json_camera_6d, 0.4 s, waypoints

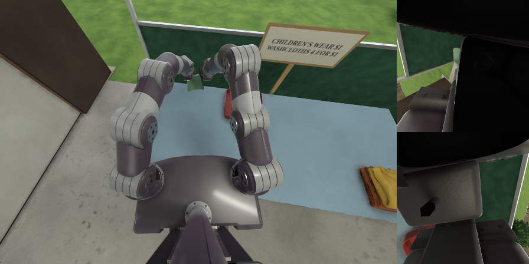R 34 -356 842, -16 -23 96, -3 -97 -24, 2. L -57 -354 845, 2 -22 98, 2 98 22, 3. Base. Camera 842, 0 -42 -91
{"right": {"position": [0.034, -0.356, 0.842], "rotation": [-0.987, 0.068, -0.143, -0.032, -0.970, -0.239], "gripper": 0.002}, "left": {"position": [-0.057, -0.354, 0.845], "rotation": [1.000, -0.015, -0.026, 0.020, 0.976, 0.215], "gripper": 0.003}, "base": [0.000, 0.000, 0.000]}

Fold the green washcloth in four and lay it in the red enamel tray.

{"right": {"position": [0.032, -0.356, 0.842], "rotation": [-0.987, 0.067, -0.144, -0.031, -0.970, -0.240], "gripper": 0.000}, "left": {"position": [-0.058, -0.354, 0.845], "rotation": [1.000, -0.014, -0.025, 0.019, 0.976, 0.216], "gripper": 0.000}, "base": [-0.001, -0.012, -0.010]}
